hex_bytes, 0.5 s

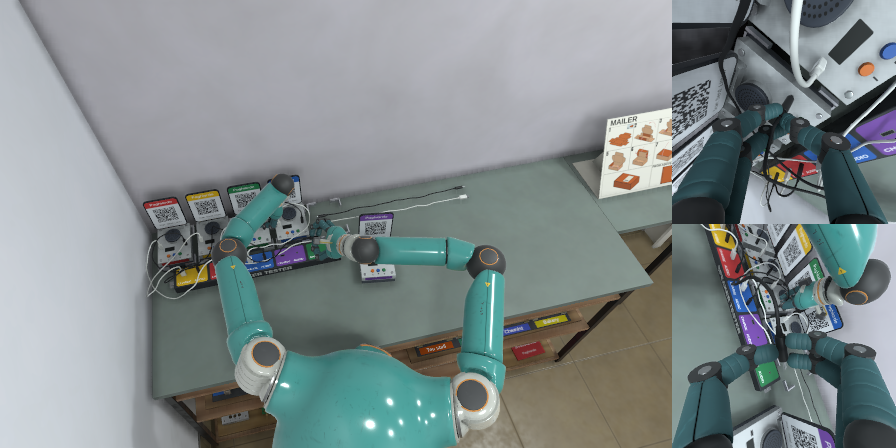R -80 1144 799, -61 55 57, 12 -65 75, 6, tips 0 -14 129, 12 9 131, -12 10 130. L -267 1302 966, -39 92 6, 65 33 -68, 0, tips 0 3 144, 12 -10 147, -12 -1 145. Base. Camera 1388, -1 80 59, 100 1 0

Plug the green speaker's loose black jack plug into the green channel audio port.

800800800800800800FFF80080080080080080080080080080F83385E800800800FFA800800800800800800800800800800800800
